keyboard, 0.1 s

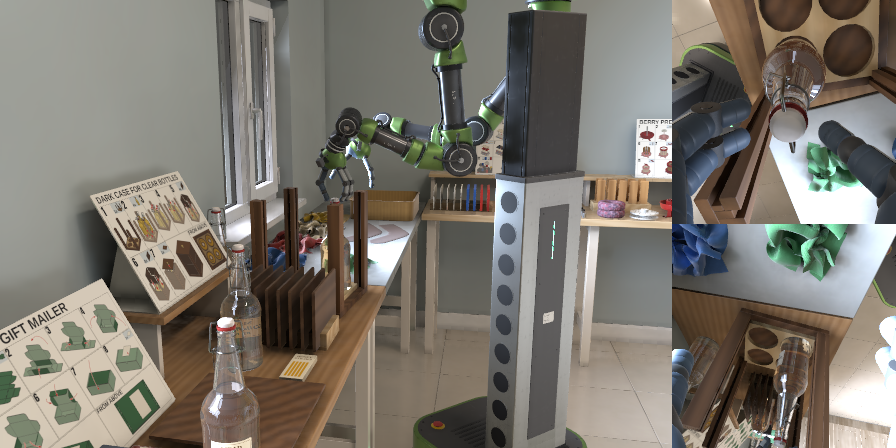R 56 331 2279, -22 91 -36, 98 21 -6, 126, tips 0 -75 145, 12 74 146, -12 74 146. L -6 334 1933, 6 100 -4, -81 8 58, 48, tips 0 33 145, 12 -31 146, -12 -32 146. Base. Camera 1414, 0 21 98, 100 1 0

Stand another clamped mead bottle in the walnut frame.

L> r3
